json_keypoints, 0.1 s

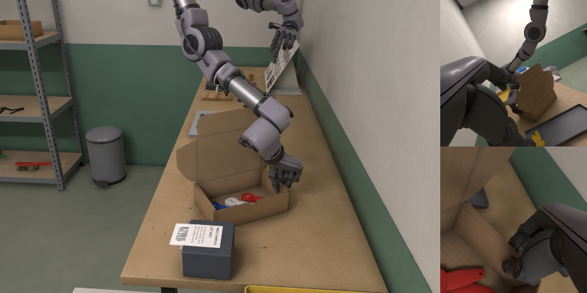R 493 -267 878, 1 0 -100, 31 95 0, 4, tips 15 35 124, 21 56 125, 5 52 125, -12 43 55, -28 40 51. L 241 151 1150, 0 -58 -82, -34 77 -54, 96, tips 15 12 123, 26 -105 124, 5 -106 125, -11 -40 66, -27 -38 60. Base. Camera 865 -1132 1468, -50 74 -44, 83 56 0
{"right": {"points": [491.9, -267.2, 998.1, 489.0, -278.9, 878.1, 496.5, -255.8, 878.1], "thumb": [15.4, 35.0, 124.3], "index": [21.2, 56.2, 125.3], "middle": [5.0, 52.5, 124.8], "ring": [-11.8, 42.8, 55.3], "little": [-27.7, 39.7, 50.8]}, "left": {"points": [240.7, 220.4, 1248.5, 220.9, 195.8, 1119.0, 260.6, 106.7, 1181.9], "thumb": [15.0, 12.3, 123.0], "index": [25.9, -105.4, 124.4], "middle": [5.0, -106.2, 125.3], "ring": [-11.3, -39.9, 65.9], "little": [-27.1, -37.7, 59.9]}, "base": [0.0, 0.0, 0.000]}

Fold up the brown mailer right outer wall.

{"right": {"points": [475.2, -254.3, 998.5, 474.0, -264.4, 878.5, 476.9, -244.6, 878.5], "thumb": [16.0, 55.1, 117.1], "index": [20.2, 44.2, 120.5], "middle": [5.0, 44.1, 120.3], "ring": [-11.6, 42.0, 55.8], "little": [-27.5, 39.8, 50.8]}, "left": {"points": [240.5, 220.6, 1248.4, 220.6, 195.9, 1119.0, 260.3, 106.9, 1181.8], "thumb": [15.0, 11.9, 123.1], "ring": [-11.0, -40.0, 66.5], "little": [-26.8, -37.8, 59.8]}, "base": [-0.1, 0.3, 0.000]}
